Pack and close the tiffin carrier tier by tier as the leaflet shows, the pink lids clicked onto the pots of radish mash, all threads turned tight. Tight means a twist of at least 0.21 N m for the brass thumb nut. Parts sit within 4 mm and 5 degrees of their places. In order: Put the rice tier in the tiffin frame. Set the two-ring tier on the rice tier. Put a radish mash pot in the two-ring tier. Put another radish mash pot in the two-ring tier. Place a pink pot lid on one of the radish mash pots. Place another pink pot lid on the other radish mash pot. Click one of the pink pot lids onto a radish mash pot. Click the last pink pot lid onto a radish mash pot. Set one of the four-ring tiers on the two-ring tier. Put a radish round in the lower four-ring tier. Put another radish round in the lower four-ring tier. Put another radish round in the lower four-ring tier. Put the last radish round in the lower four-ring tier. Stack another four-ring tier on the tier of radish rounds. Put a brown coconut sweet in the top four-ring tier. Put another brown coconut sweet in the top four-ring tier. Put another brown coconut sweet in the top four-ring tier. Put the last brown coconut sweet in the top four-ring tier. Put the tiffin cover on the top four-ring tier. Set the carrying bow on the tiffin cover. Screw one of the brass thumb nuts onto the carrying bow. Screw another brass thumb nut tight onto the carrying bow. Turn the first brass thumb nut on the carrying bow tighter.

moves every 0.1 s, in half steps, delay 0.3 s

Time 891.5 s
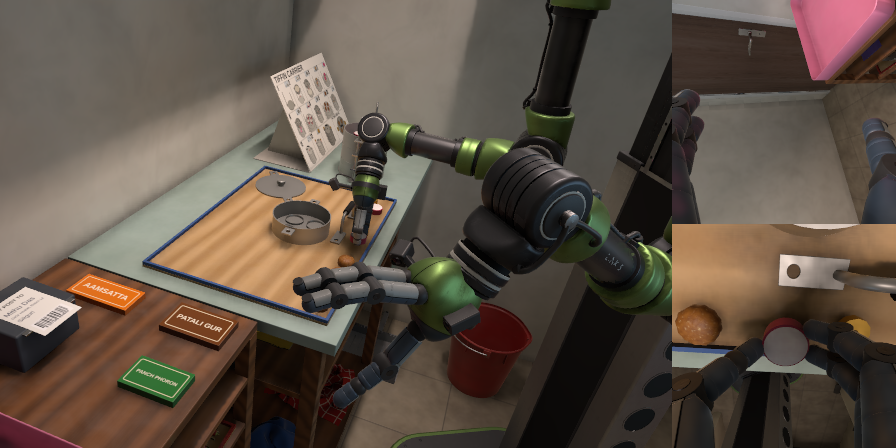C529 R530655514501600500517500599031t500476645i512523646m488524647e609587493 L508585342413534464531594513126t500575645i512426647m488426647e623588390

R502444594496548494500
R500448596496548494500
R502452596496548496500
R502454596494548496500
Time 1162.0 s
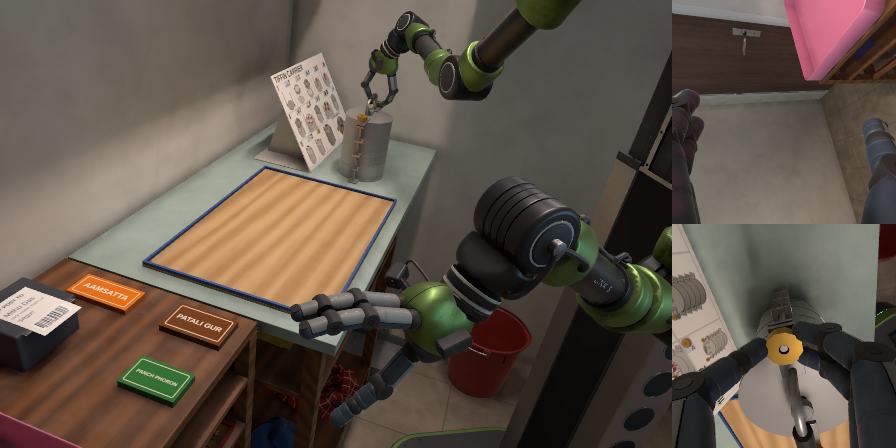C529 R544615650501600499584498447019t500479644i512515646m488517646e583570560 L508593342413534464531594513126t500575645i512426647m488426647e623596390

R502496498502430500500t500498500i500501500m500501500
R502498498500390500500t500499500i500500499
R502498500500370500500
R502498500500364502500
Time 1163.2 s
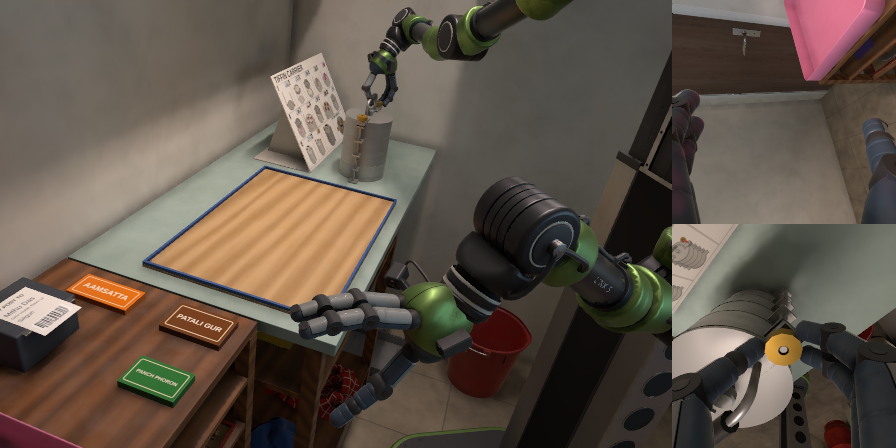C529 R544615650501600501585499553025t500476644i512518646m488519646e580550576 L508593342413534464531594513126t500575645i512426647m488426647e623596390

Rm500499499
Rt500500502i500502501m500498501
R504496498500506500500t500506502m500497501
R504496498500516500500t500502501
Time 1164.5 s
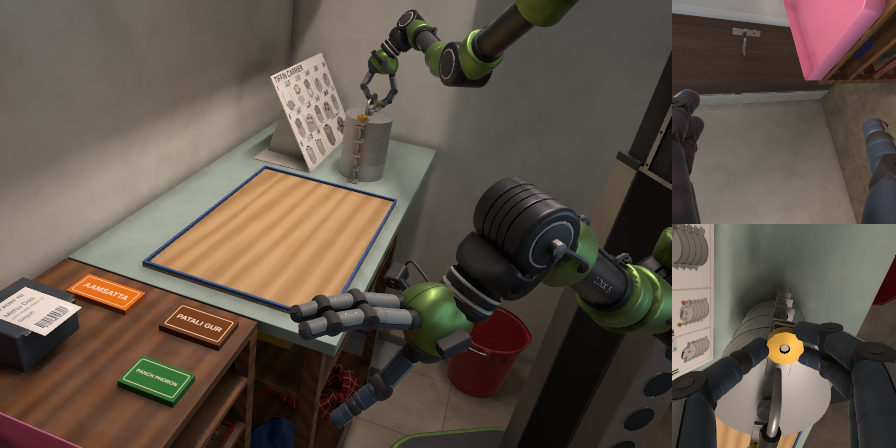C529 R544615650502600499599498488019t500480644i512516645m488517646e583565565 L508593342413534464531594513126t500575645i512426647m488426647e623596390

R502494500504538502500t500499500i500501500m500501500
R502496500502470500500t500498500i500502500m500502500
R502498500500416500500t500498499
R502498498500382500500
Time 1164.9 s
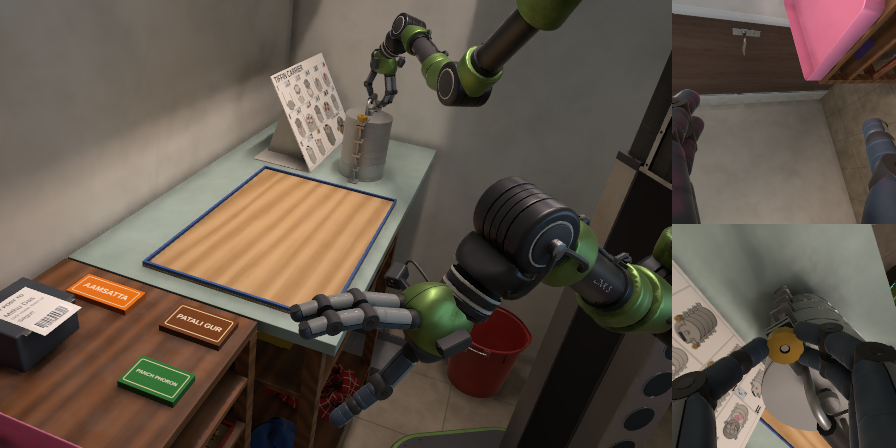C529 R544615650501600499566499425020t500480644i512516646m488517646e582573556 L508593342413534464531594513126t500575645i512426647m488426647e623596390

R502496498500368502500
R502496498500364502500
R502496498500362504500
R502496498500366504500
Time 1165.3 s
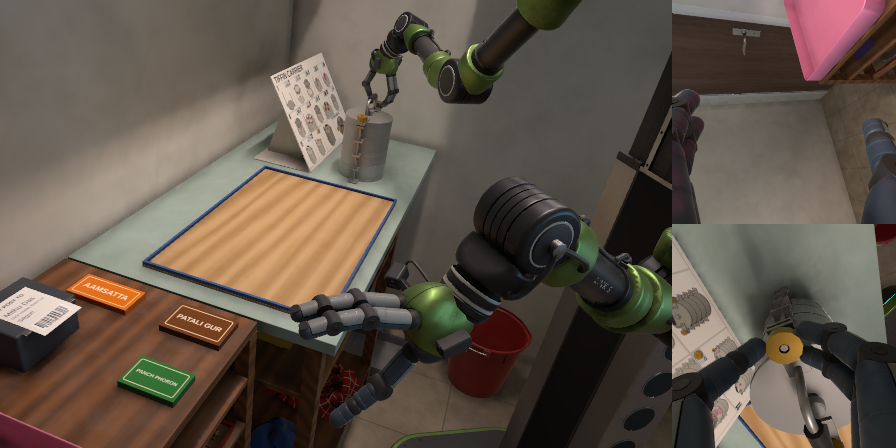C529 R544615650502600499586498450025t500477644i512519646m488520646e583570559 L508593342413534464531594513126t500575645i512426647m488426647e623596390

R500496498498372502500t500496502i500500501
R500494496498406502500t500498501
R500494494498454502500t500508498i500493498m500492498
R502496496500520502500t500522492i500484494m500483494
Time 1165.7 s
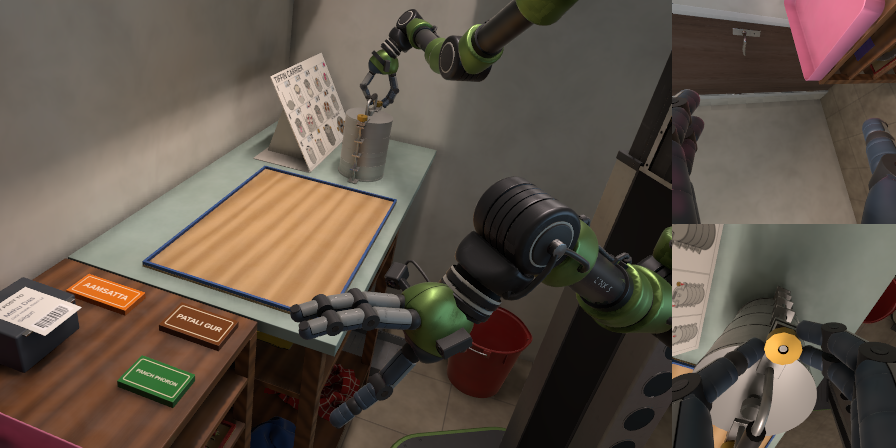C529 R544615650501600501596498526025t500476644i512518646m488519646e582558570 L508593342413534464531594513126t500575645i512426647m488426647e623596390

R504496498500576500500t500531485i500476489m500475489
R504496498500614500500i500477489m500476489
R502496498500630500500t500529486i500477489m500475489
R502496498500636502500
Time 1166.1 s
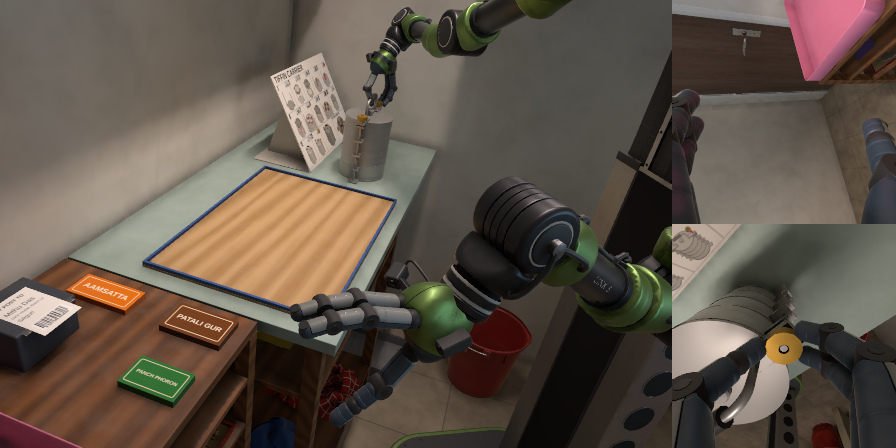C529 R544615650500600500582499557021t500478644i512516646m488517646e580549576 L508593342413534464531594513126t500575645i512426647m488426647e623596390

R502494498502638502500
R502494498502638502500
R502494500504636502500t500526488i500479491m500477490
R502494500504600502500t500512496i500490497m500489497
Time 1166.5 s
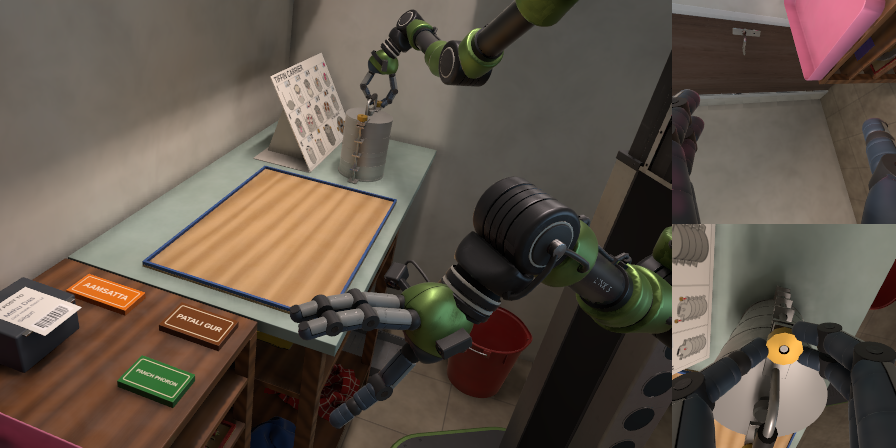C529 R544615650502600499600498492019t500480643i512515645m488517646e583564565 L508593342413534464531594513126t500575645i512426647m488426647e623596390

R500494500504550502500t500499500i500501500m500501500
R502496500502484502500t500498500i500501500m500501500
R502496500500426500500i500501499m500501499
R502498498500388500500
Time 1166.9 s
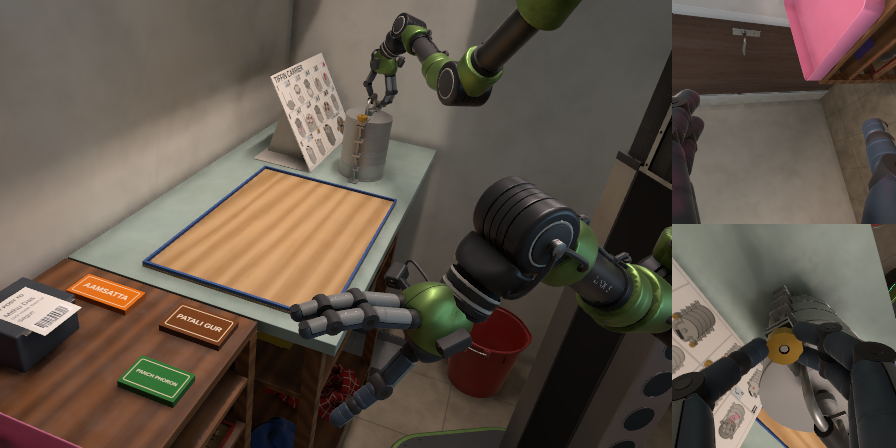C529 R544615650501600499567498426020t500479643i512515646m488517646e582573556 L508593342413534464531594513126t500575645i512426647m488426647e623596390

R502496500502370500500
R500498498500364502500
R502496498500362502500i500499500m500499500
R502496498498366504500
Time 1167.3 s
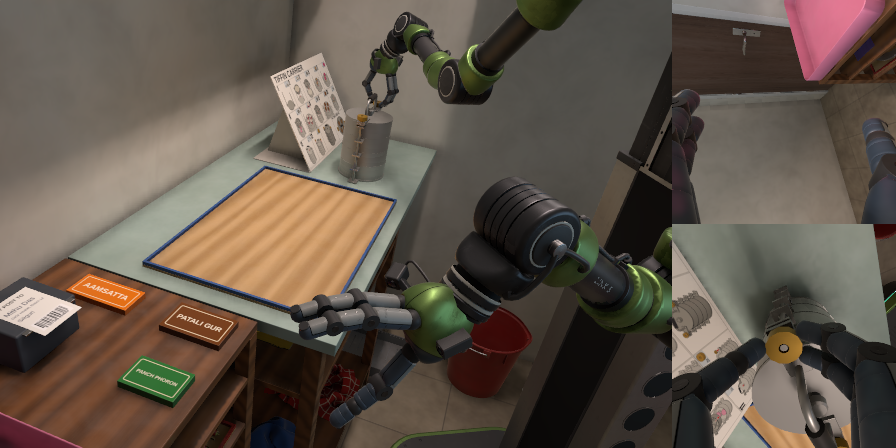C529 R544615650501600499584498446024t500477643i512518646m488519646e583571559 L508593342413534464531594513126t500575645i512426647m488426647e623596390

R502496498498372504500
R502496496498398502500t500496502i500498501m500497501
R502494496498442502500
R502496496500500502500t500508498i500495498m500494498
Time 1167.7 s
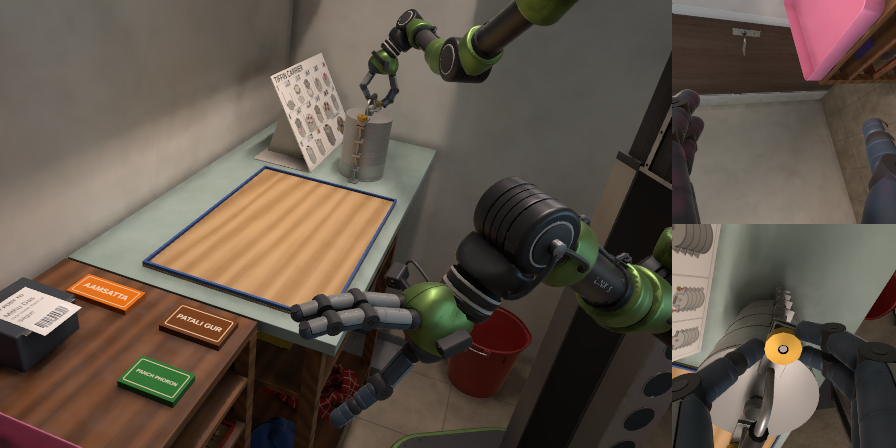C529 R544615650502600501597498522025t500476643i512517645m488519646e582559570 L508593342413534464531594513126t500575645i512426647m488426647e623596390

R502496498500560500500t500522492i500485494m500485494
R502498498500604500500t500532485i500477489m500476489
R502496498500628500500t500528486m500477489
R502496496500636502500t500529486i500478490m500474488
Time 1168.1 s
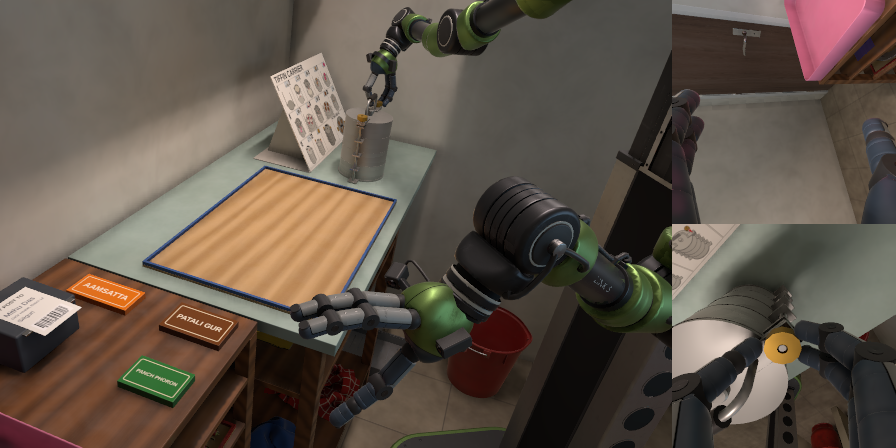C529 R544615650500600500581499559025t500475645i512516646m488517647e580548577 L508593342413534464531594513126t500575645i512426647m488426647e623596390

R502496496502638502500
R502494498502638502500
R502494498502638502500
R500494498504616502500t500516494i500487495m500485494
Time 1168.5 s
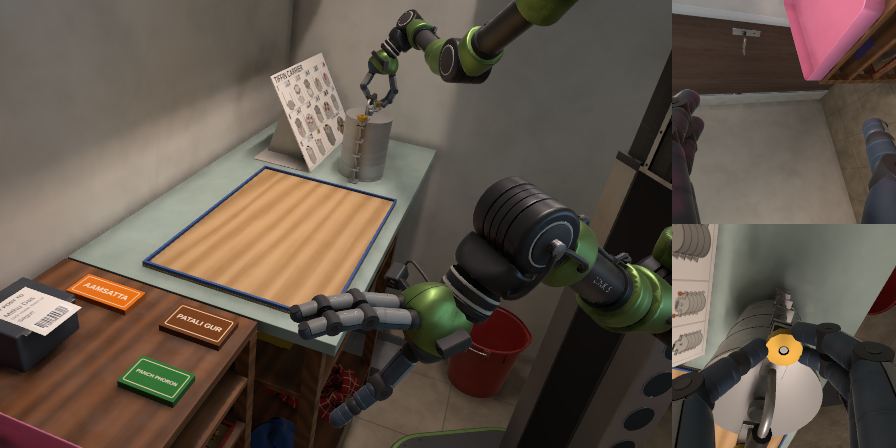C529 R544615650502600500600498498019t500479643i512514645m488517646e583563566 L508593342413534464531594513126t500575645i512426647m488426647e623596390

R500494498504568502500t500502500i500499500m500498500
R500494498504508502500t500499500i500501500m500501500
R500496498502450500500t500498500i500502500m500501500
R498498498500420500500
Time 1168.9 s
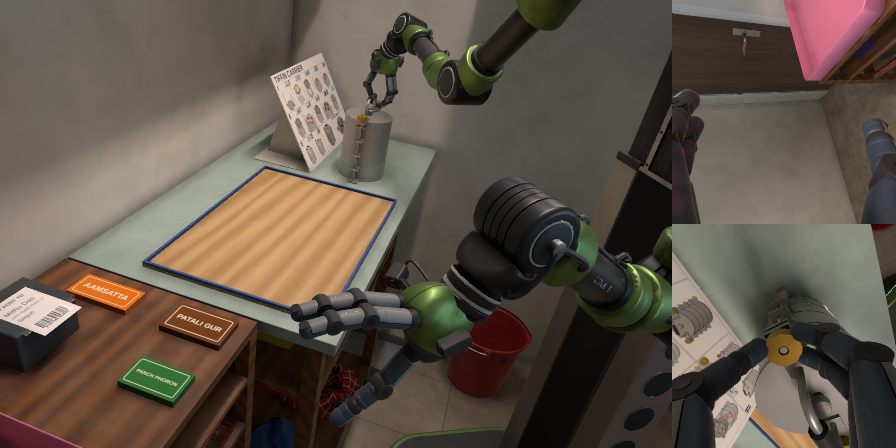C529 R544615650501600498570498429019t500479643i512514645m488517646e582572557 L508593342413534464531594513126t500575645i512426647m488426647e623596390

R500496500500424500500
R500496500500440502500i500499499
R502496500500452502500
R502496500500458502500t500502499i500497498m500500499
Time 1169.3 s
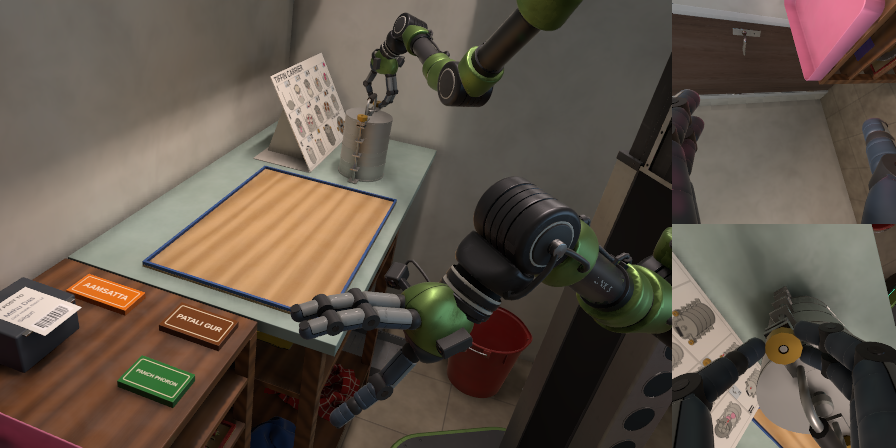C529 R544615650501600499578499438025t500476644i512517646m488519647e582572557 L508593342413534464531594513126t500575645i512426647m488426647e623596390

R502498500500460502500t500504499i500496498
R502498500500448500500i500495498m500499499
R502498498500422500500t500503500
R502498498500398500500t500503500i500495499
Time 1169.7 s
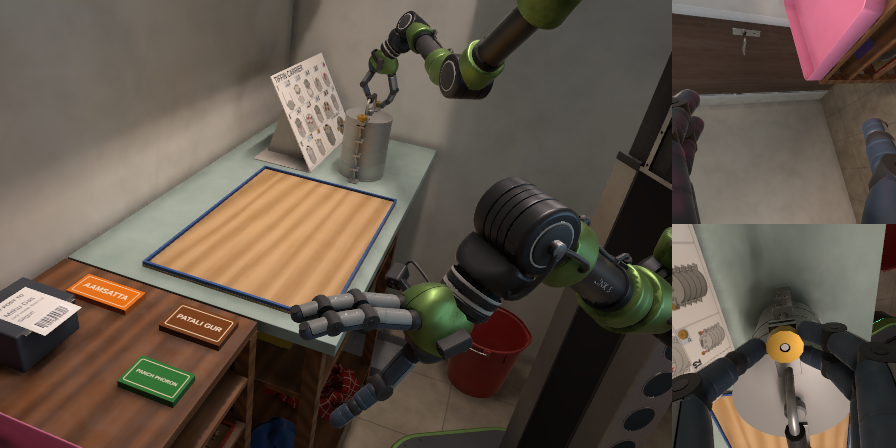C529 R544615650501600500594499466025t500477643i512519646m488519646e583569561 L508593342413534464531594513126t500575645i512426647m488426647e623596390

R504498496500384502500t500504500i500495499
R502496496498398502500
R502496496498434502500t500505499
hold
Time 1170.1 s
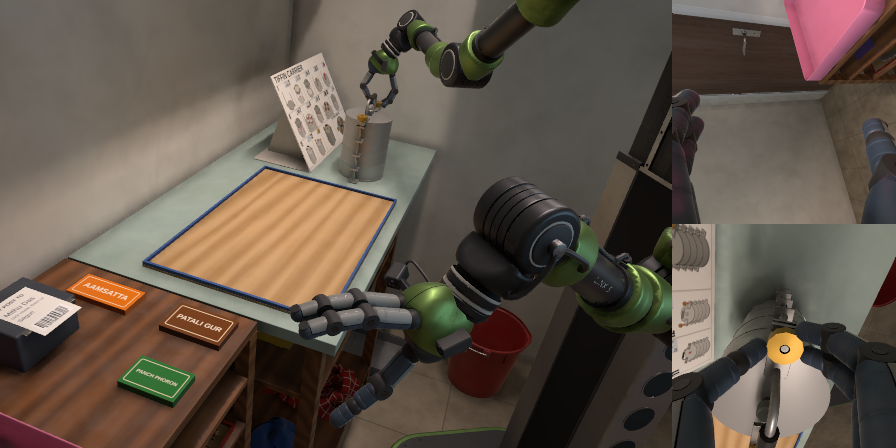C529 R544615650501600500600499506023t500478643i512517645m488520646e583562567 L508593342413534464531594513126t500575645i512426647m488426647e623596390

hold
R504496496500496500500t500506498m500498500
hold
Rt500506498
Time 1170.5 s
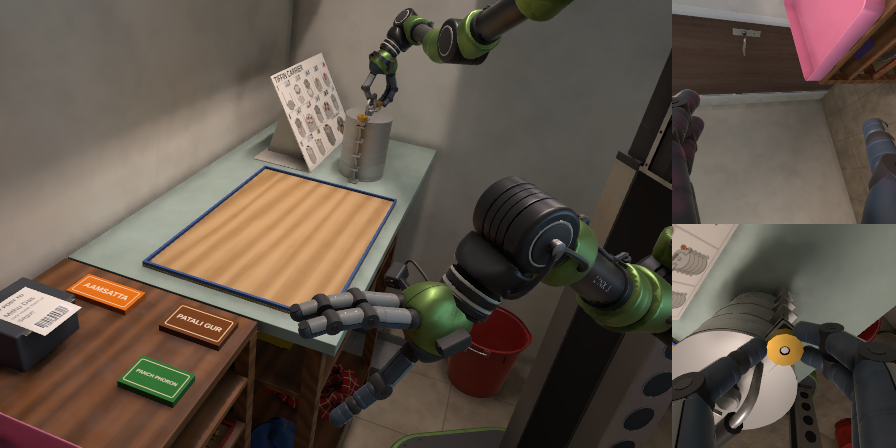C529 R544615650500600500587500549022t500479644i512516645m488520646e581552575 L508593342413534464531594513126t500575645i512426647m488426647e623596390

Rt500503500i500497500m500497500
R504496496500506500500t500514496i500489497m500488496
R506496496500516500500t500525489i500480492m500479492
R506498498500546500500t500530484i500476489m500476489
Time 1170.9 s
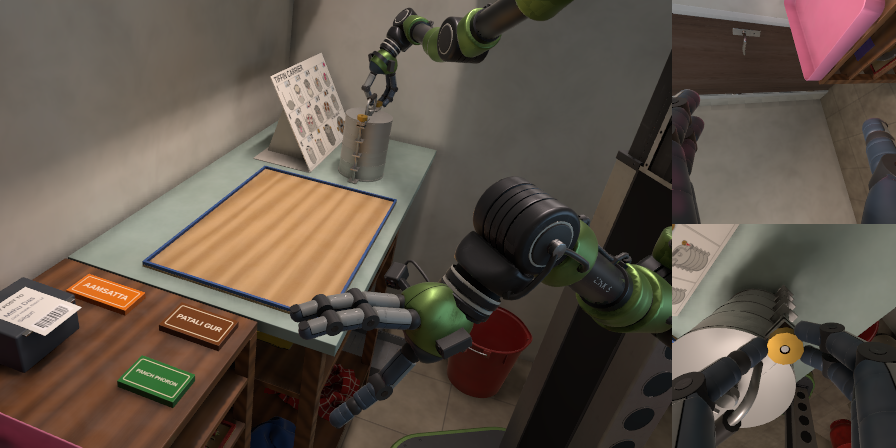C529 R544615650500600500586500550022t500479644i512517645m488519646e581551575 L508593342413534464531594513126t500575645i512426647m488426647e623596390

R506498498500582500500
R506496498500608500500t500530485i500476489m500475489
R506496498500616502500
R504496498500600502500
